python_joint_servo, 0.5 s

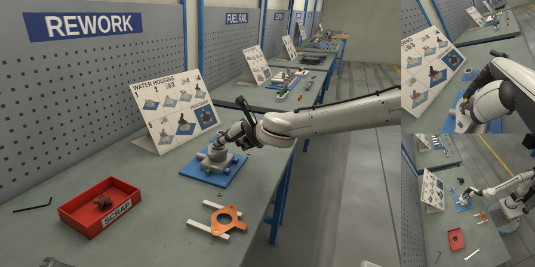R joints 2 -5 120 -84 43 146, 674 -141 993, 79 1 -62, 1 -100 -1, 0, tips 21 53 176, 23 82 178, 9 64 90, -14 60 79, -31 59 72. Torso joints 327. Base. Camera 349 588 1396, 44 -79 -43, -88 -48 0
arm.servo_j([0.030, -0.091, 2.087, -1.458, 0.747, 2.545])
arm.gripper.move(0.000)
arm.move_thumb(0.021, 0.053, 0.176)
arm.move_index(0.023, 0.082, 0.178)
arm.move_middle(0.009, 0.064, 0.090)
arm.move_ring(-0.014, 0.060, 0.079)
arm.move_little(-0.031, 0.059, 0.072)
torso.move(0.327)
base.move(0.000, 0.000, 0.000)

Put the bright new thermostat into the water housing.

arm.servo_j([0.033, -0.090, 2.085, -1.456, 0.745, 2.542])
arm.move_thumb(0.024, 0.066, 0.172)
arm.move_index(0.025, 0.069, 0.173)
arm.move_middle(0.009, 0.064, 0.089)
arm.move_ring(-0.014, 0.061, 0.079)
